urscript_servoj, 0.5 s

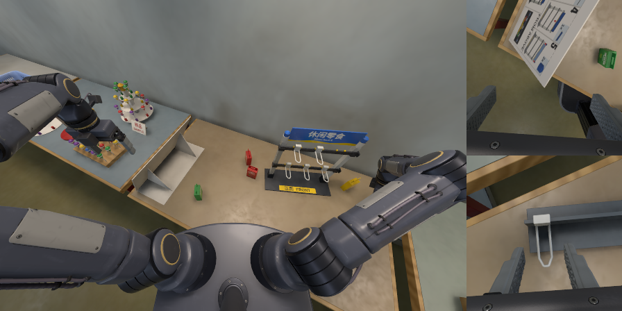R joints 54 47 0 71 -47 52 111, 307 -691 105, -29 -29 -91, -72 70 1, 45. L joints 18 3 -2 93 -19 78 -17, 371 410 402, 0 0 -100, 0 -100 0, 110. Torso joints 565. Base. Head 0 54. Camera 45 -1 829, 58 0 -81, 0 -100 0
servoj([0.9338, 0.8238, -0.0047, 1.2350, -0.8263, 0.9028, 1.9330]) # right
rq_move(151) # right
servoj([0.3144, 0.0536, -0.0352, 1.6186, -0.3328, 1.3576, -0.2968]) # left
rq_move(0) # left
set_torso([0.565])
set_base([0.000, 0.000, 0.0000])
set_head([0.0019, 0.9499])

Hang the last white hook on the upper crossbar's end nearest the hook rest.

servoj([0.9415, 0.8492, -0.0172, 1.2309, -0.8347, 0.8632, 1.9430]) # right
rq_move(162) # right
servoj([0.3142, 0.0545, -0.0351, 1.6183, -0.3332, 1.3576, -0.2963]) # left
set_base([0.000, 0.000, -0.0001])
set_head([0.0032, 0.9497])
